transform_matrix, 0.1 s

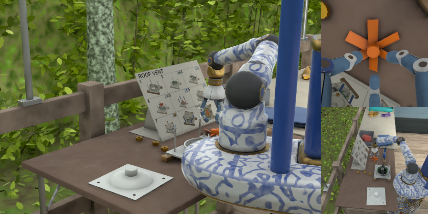R 249 -542 72, 0 1 -100, 22 97 1, 43, tips 0 -30 147, 25 15 147, -26 15 147. Base. Camera -105 1331 665, 29 -92 -27, -95 -30 0
matrix: -0.975 0.224 -0.001 0.249 0.224 0.975 0.010 -0.542 0.003 0.009 -1.000 0.072; gripper: 0.043; thumb: 0.000 -0.030 0.147; index: 0.025 0.015 0.147; middle: -0.026 0.015 0.147
base: 0.000 0.000 0.000

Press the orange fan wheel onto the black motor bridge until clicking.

matrix: -0.974 0.225 -0.001 0.248 0.225 0.974 -0.003 -0.545 0.001 -0.003 -1.000 0.063; gripper: 0.044; thumb: 0.000 -0.029 0.146; index: 0.026 0.015 0.147
